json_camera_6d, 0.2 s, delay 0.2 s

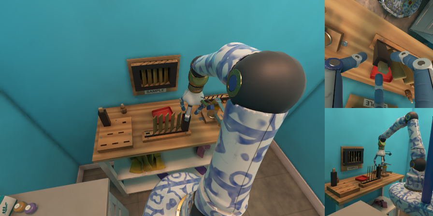R 127 24 716, -4 68 73, -99 9 -13, 53, tips 0 -35 146, 30 17 146, -30 17 146. Base. Camera 708, 0 -67 -74
{"arm": {"position": [0.127, 0.024, 0.716], "rotation": [0.149, 0.729, -0.668, -0.988, 0.086, -0.127], "gripper": 0.053, "thumb": [0.000, -0.035, 0.146], "index": [0.030, 0.017, 0.146], "middle": [-0.030, 0.017, 0.146]}, "base": [0.000, 0.000, 0.000]}

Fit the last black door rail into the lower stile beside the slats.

{"arm": {"position": [0.114, -0.007, 0.683], "rotation": [-0.057, 0.731, -0.680, -0.998, -0.067, 0.011], "gripper": 0.053, "thumb": [0.000, -0.035, 0.146], "index": [0.030, 0.017, 0.146], "middle": [-0.030, 0.017, 0.146]}, "base": [0.000, 0.000, 0.000]}
